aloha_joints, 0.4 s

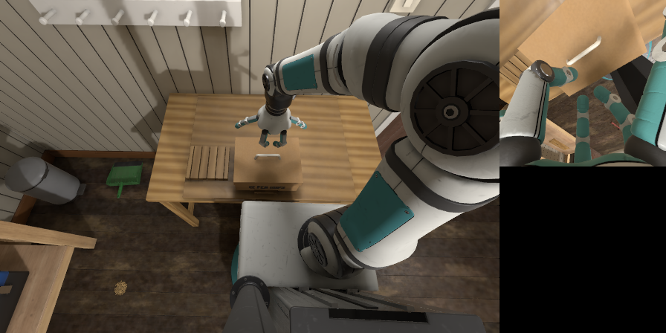R joints -21 3 133 0 44 -161, 401 133 280, 0 0 -100, -100 -3 0, 32, tips 0 -24 146, 112 -37 129, 14 19 146, -14 19 147, -112 -36 129. Torso joints 759. Base. Camera 2 190 902, 42 2 -91, 4 -100 0
[-0.366, 0.048, 2.327, 0.006, 0.763, -2.809, 0.20, 0.000, -0.024, 0.146, 0.112, -0.037, 0.129, 0.014, 0.019, 0.146, -0.014, 0.019, 0.147, -0.112, -0.036, 0.129, 0.759, 0.000, 0.000, 0.000]

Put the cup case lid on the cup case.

done
